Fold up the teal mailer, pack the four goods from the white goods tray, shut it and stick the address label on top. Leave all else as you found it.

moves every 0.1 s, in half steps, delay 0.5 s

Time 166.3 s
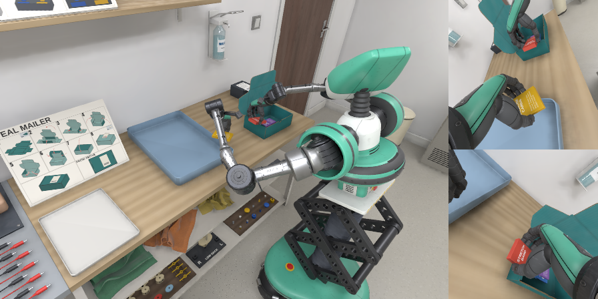C538 R553689559500600500434500575050t516512625i521578626m505577626r488573621l473574609e647649575 L512688523500600500465500406053t515489624i521421625m504420625r488420622l473424609e525673429

B501473499
B500479499
B500485499
B500491499
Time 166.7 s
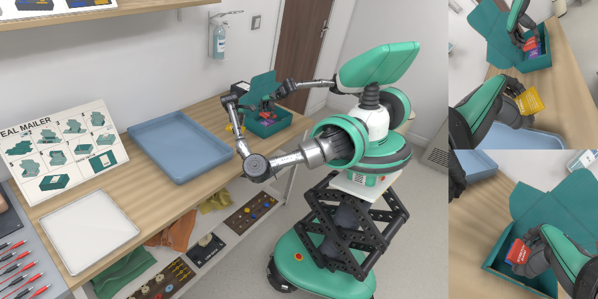C538 R569689573500600500434500576050t516512625i521578626m505577626r488573621l473574609e663649589 L527688538500600500464500407053t515489624i521421625m504420625r488420622l473424609e540673444

Lt499488499m500503500r500502499
hold
Rt499512499i500493499
hold
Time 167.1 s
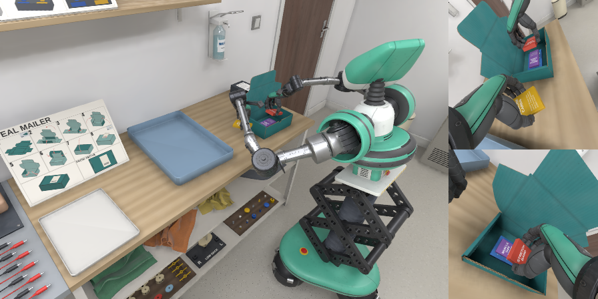C538 R577689581500600500435500576050t516512625i521578626m505577626r488573621l473574609e672649597 L536688546500600500464500407053t515489624i521421625m504420625r488420622l473424609e548673452

hold
hold
hold
hold
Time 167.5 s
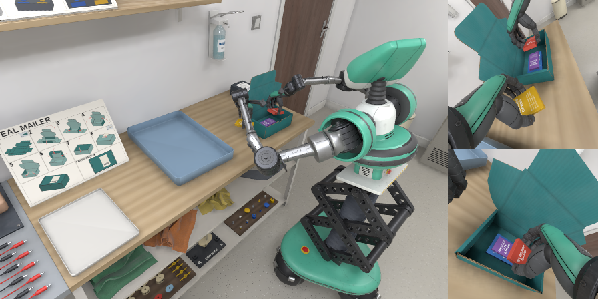C538 R579689583500600500435500576050t516512625i521578626m505577626r488573621l473574609e674649599 L538688547500600500464500407054t515489624i521421625m504420625r487420621l473424609e550673454

R476512504t501513499
R455528508500498500500i500492499 Lt500486499i500508499m500504499
R454544506t501514499
R470552503
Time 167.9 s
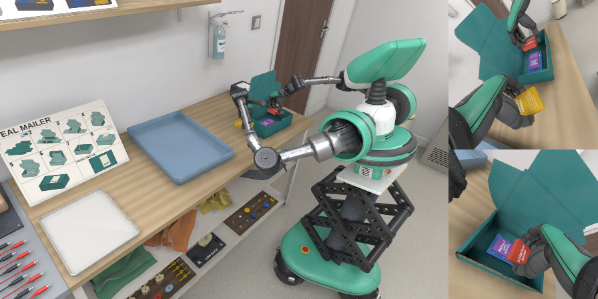C538 R579689583500600500435500576050t515512625i521577626m505577626r488573621l473574609e674649599 L538688547500600500464500407054t515489624i521421625m504420625r487420621l473424609e550673454

R486552501500500502500m499495498
R498548500
R500536500
R502528500
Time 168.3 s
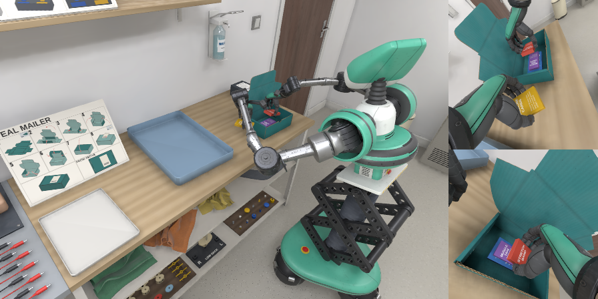C538 R573693584501600500434501575050t515512625i521577626m505577626r488573621l473574609e670650597 L538688547500600500464500407053t515489624i521421625m504420625r487420621l473424609e550673454

R500520500e502502500
R502522500t501510499i499494499m500496499
Rt500504500i500498500m500499500
Rt500499500i500501500m500501500l500501500
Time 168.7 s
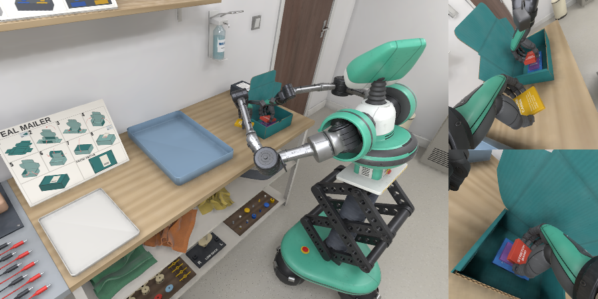C538 R570703584500600500434500575050t515512625i521577626m504577625r488573621l473574609e668655595 L538688547500600500464500407053t515489624i521421625m504420625r487420621l473424609e550673454

Rt500499500i500502500m500502500r500502501l500502500
Rt500499500i500502500m500502500r500503501l500503500
Rt500498500i500503500m500503500r500504501l500503500
Rt500495500i500507500m500506500r500509501l500507500
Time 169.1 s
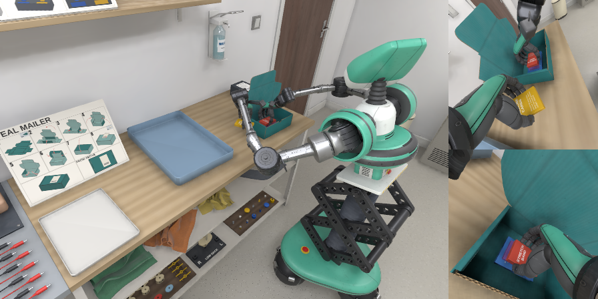C538 R570707584500600501434499575050t515512625i521577626m504577625r488573620l473574609e668656595 L538688547500600500464500407053t515489624i521421625m504420625r487420621l473424609e550673454

Rt500494499i500508499m500508500r500516501l500513500
Rt500497499r499516500
Rt500499500i500503500r500508500
R500492500t500501500r500501500l500501500
R500458500l500501500
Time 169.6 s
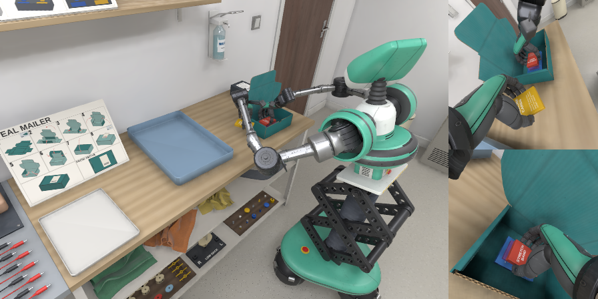C538 R570707584500600501434499575055t515510625i521580626m504580625r488573620l472577609e668656595 L538688547500600500464500407053t515489624i521421625m504420625r487420621l473424609e550673454

R502422502500498500500t500504500i500497500m500497500r500497501l500498500
R511414505500488500500t500509500i500491500m500492500r500492500l500493500
R523430510500474500500t500513500i500489500m500488500r500488500l500490500
R536456521500460498500t500512500i500488500m500488500r500488500e561480528
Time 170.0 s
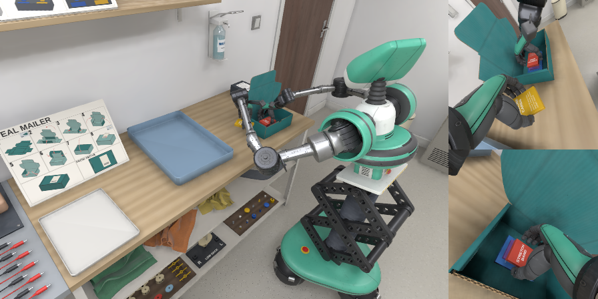C538 R570708584500600500434500575068t515505624i521588625m504587625r487591621l472590609e668657595 L538688547500600500464500407053t515489624i521421625m504420625r487420621l473424609e550673454

R547476530500446498500t500499500i500499500m501500500r500493500l500495499e579488530 L500498500500498500500
R553488533498440498500t500504500i500497500m501500500r500494500l500495500 L500498498500482500500
R555490533498438498500t500499500i500497500m500498500r500498500l500499500 L498498498500466500500
R555492531498436498500t500504500i500494500r500497500l500497500 L498498496500456502500
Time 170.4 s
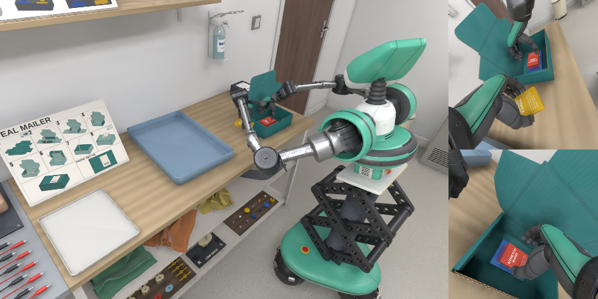C538 R571696585500600500432500573061t515509624i521585626m504584625r488587622l473586610e669652596 L538688547500600500464500407053t515489624i521421625m504420625r487420621l473424609e550673454

R551494529500436498500t500504500m500495500 L498498496500456502500
R547498528500436498500m501500500 L500498498500456502500
R541504526500436498500t501509499i500495499m500499500 L502498502500458500500
R534510523500436498500t500501500i500499500 L514500515500460500500
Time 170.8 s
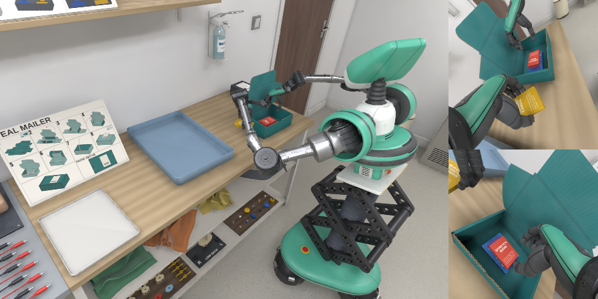C538 R580689590501600500411501545046t515516624i521577626m504578625r488575621l473577609e684650602 L538688547501600500468500405053t515489624i521421625m504420625r487420621l473424609e550673453

R530514519500436498500i500501500 L527500530500464500500
R528516517500436498500m500499500 L543502548500468500500t501486499
R526516516500438498500e484506500 L556502563500470500500
R523520514500444498500 L563502572500472502500
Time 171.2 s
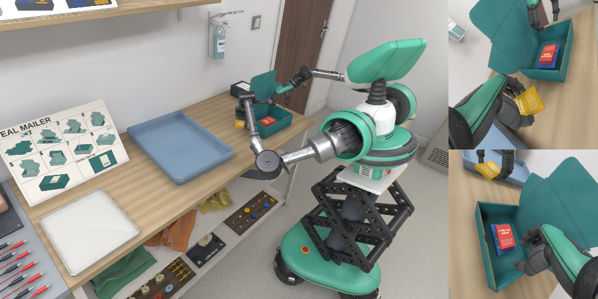C538 R591688596502600500400502502036t515521624i521571626m504572625r488572621l473574609e697652604 L537688547500600500499500400053t515489624i521421625m504420625r487420621l473424609e551673447

R519524512502452498500 L568502574500472502500
R513536509502468498500 L568502576500474500500
R505548506500486500500 L570504576500474500500
R500556502 L568504576500474500500
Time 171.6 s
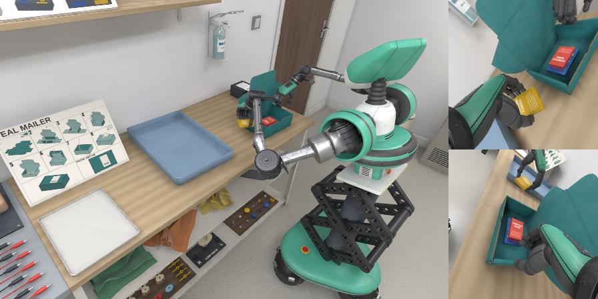C538 R597690600502600501410502457034t515523624i521571625m504572625r488572621l473574609e699655603 L542688552500600500525500403053t515489624i521421625m504420625r487420621l473424609e551675452

R500552500t500503500i500497500m500498500r500498500l500497500 L568504576500474502500
R500534500t500505500i500495500m500496500r500495500l500495500 L568502576500474502500e539490595
Rt500505500i500495500m500496500l500495500 L565502568500476500500e543486586
Rt500505500i500495500m500496500r500495500l500495500 L542500542500484500500
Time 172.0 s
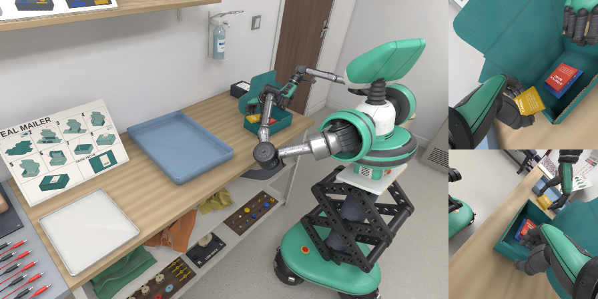C538 R601696603502600503429503430034t515522624i521571625m504571625r488572621l473574609e695657603 L555689568500600500544500410053t515489624i521421625m504420625r487420621l473424609e553678470

Rt500504500i500495500m500496500r500495500l500495500 L515500515
Rt500504500i500495500m500496500r500495500l500495500
Rt500504500i500494500m500496500r500495500l500495500 L498500498
Rt500504500i500494500m500496500r500495500l500495500
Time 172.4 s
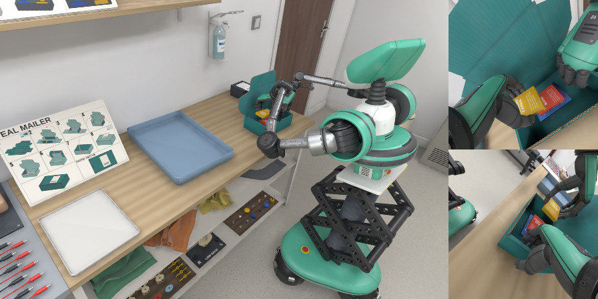C538 R601706603502600502430503429030t515525624i521569626m504570625r488570621l472571609e695661602 L569690583500600500560500420053t515489624i521421625m504420625r487420621l473424609e560678490

Rt500504500i500494500m500496500r500495500l500495500
Rt500504500i500499499m500495500r500495500l500495500
R502498502t500505500i500500499m500495500r500495500l500495500
Rt499501500m500495500r500495500l500495500
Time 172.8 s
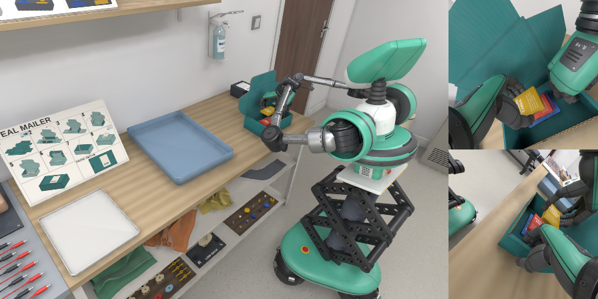C538 R601706603502600502429503429019t515530624i521562626m504565625r488563621l472565609e695661602 L575690589500600500566500425053t515489624i521421625m504420625r487420621l473424609e564677497

Rt500501500i500499500m499500500r500499500
Rt500506498i500497499m500499499r500498499l501499500
R500500500t501512496i499494498r500497499
Rt501514495i499493498m501497499r500497499 L502512502
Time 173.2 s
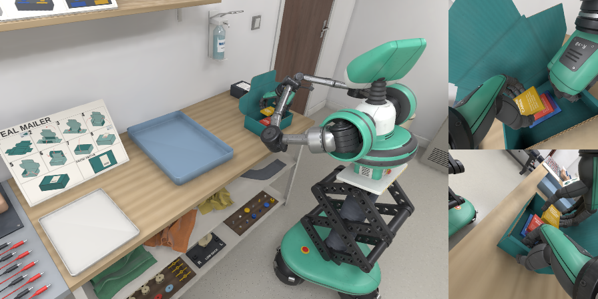C538 R601706603502600502429503429010t516534625i521558626m504560625r488557622l472559609e695661602 L575690589500600500566500425053t515489624i521421625m504420625r487420621l473424609e564677497

L504536504500498500500
Rm500497499r501496499 L504552504
L504552502
L502540502
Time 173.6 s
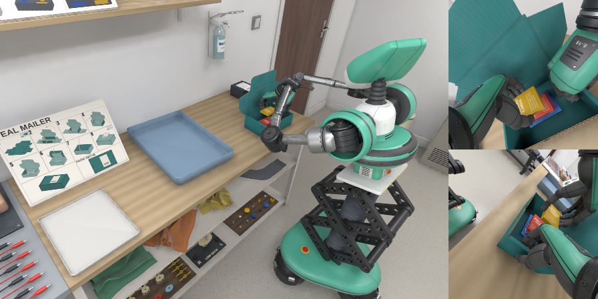C538 R601706603502600502430503429008t515535625i521558625m504558625r487556622l472554609e695661602 L575690589500600500566500425053t515489624i521421625m504420625r487420621l473424609e564677497

L502532500
L500518500t500493500i500504500m500502500r500501500
L500508498t500499500i500501500m500501500r500501500
Lt500501500i500499500m500499500r500499500l500499500
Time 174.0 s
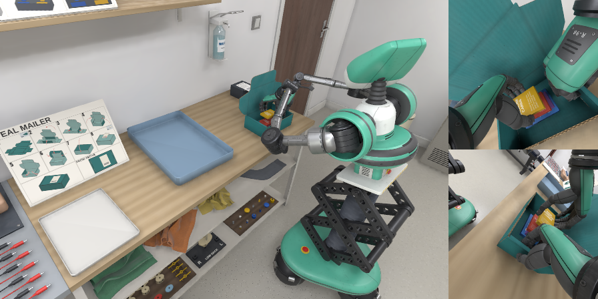C538 R601706603502600502430503429006t515537624i521557625m504557625r487555622l473555609e695661602 L575696590500600499566500425053t515489624i521421625m504420625r487420621l473424609e565680496

Lt500501500i500498500m500498500r500498500l500498500
Lt500502500i500497500m500497500r500497500l500497500
Lt500502500i500497500m500497500r500496500l500496500
Lt500506500i500492500m500492500r500492500l500488500
